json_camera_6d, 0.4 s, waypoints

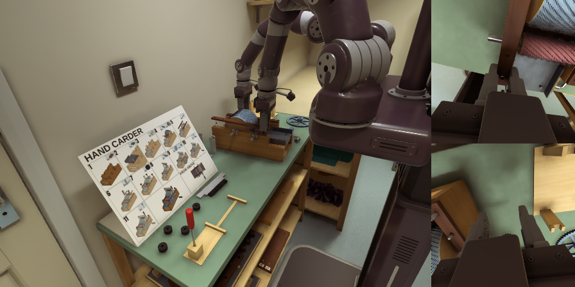R 145 -175 1253, 7 87 49, 56 -44 71, 50. L 196 -68 974, 4 87 50, 48 -46 75, 20. Base. Camera 581, -7 -87 -48
{"right": {"position": [0.145, -0.175, 1.253], "rotation": [-0.828, -0.224, 0.514, 0.556, -0.439, 0.705], "gripper": 0.050}, "left": {"position": [0.196, -0.068, 0.974], "rotation": [-0.879, -0.208, 0.429, 0.475, -0.456, 0.753], "gripper": 0.020}, "base": [0.000, 0.000, 0.000]}

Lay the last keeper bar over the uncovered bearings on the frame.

{"right": {"position": [0.145, -0.175, 1.253], "rotation": [-0.828, -0.224, 0.513, 0.556, -0.439, 0.706], "gripper": 0.050}, "left": {"position": [0.198, -0.069, 0.979], "rotation": [-0.879, -0.209, 0.428, 0.475, -0.456, 0.753], "gripper": 0.000}, "base": [0.000, 0.000, 0.000]}
